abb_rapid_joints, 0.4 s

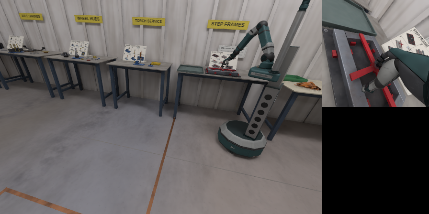R joints 24 26 122 -5 0, 535 -192 957, -1 0 -100, 91 -40 -1, 55, tips 16 -3 124, 17 91 126, 6 44 74. Torso joints 675. Base. Camera -208 1831 1313, 61 -63 -48, -70 -71 5
MoveAbsJ [23.7,26.0,122.2,-4.6,0.1], vmax, fine, tool0;
g_MoveTo 55.1;
Set_thumb [15.5,-3.0,124.4];
Set_index [17.1,90.5,126.4];
Set_middle [6.2,43.8,74.1];
Set_torso [675.2];
Set_base [0.0,0.0,0.0];

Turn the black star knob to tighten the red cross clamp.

MoveAbsJ [23.9,27.5,119.6,-3.7,0.0], vmax, fine, tool0;
g_MoveTo 60.4;
Set_thumb [15.5,-3.1,123.8];
Set_index [16.1,101.4,124.5];
Set_middle [6.2,43.8,74.2];
